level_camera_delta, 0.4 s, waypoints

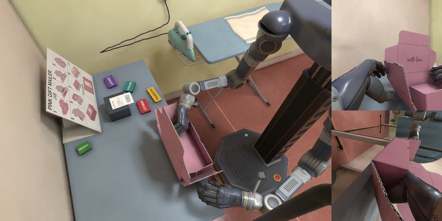R -10 915 521, -78 51 -35, 41 0 -91, 0, tips 16 43 124, 22 55 125, 5 54 125, -12 53 122, -28 51 109. L 130 868 259, -69 49 53, 70 64 32, 54, tips 15 -13 124, 21 -82 125, 4 -82 125, -12 -82 122, -27 -84 109. Base. Camera 954, -3 81 58, 100 3 0

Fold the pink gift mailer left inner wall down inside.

R499505500499499501500t505533482i497479489m500492496r501493497l500501500 L485495524479512522501t500501500i500501500m500500500r500500500l500499500 B500500500
